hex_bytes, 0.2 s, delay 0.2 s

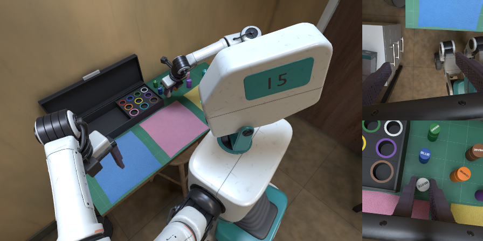R -82 805 820, -28 91 31, 74 0 67, 24. L -231 579 234, 0 100 0, 60 0 80, 128. Base. Camera 1646, -1 79 61, 100 2 0

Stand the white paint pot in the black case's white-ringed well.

93F768754800800800DAB800800800800800800000800800800
